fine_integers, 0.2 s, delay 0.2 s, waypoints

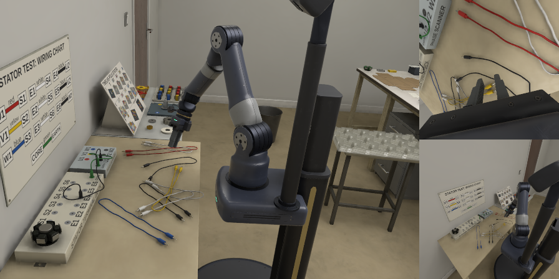R 358 -242 81, 29 31 -91, -40 -82 -41, 26. Base. Camera 274 1225 794, -4 -91 -42, -100 2 7
35823,-24167,8137,-26686,6543,-2986,2577,0,0,0

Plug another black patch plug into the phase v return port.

37500,-23660,8078,-22527,13086,-1664,2577,27,-24,-4
